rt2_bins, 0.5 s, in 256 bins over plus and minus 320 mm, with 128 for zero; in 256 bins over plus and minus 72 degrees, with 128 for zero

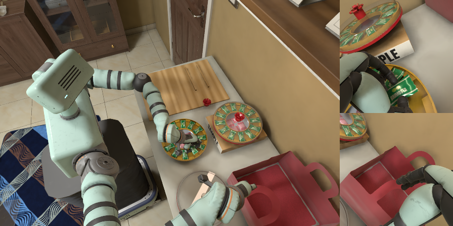R 448 -485 258, 0 0 -100, 100 0 0, 81, tips 13 -10 103, 18 89 104, 3 90 105. L 450 -225 61, 3 -30 -95, -99 -11 1, 13, tips 14 -21 91, 15 -55 91, 6 -37 55. Base. Camera 229 -534 955, 20 51 -84, 90 -43 -5

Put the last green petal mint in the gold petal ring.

0 128 128 128 128 128 128 0 128 128 128 128 128 128 128 128 128 128 127 128 128 127 129 221 128 128 128 128 127 129 128 128 128 128 128 128
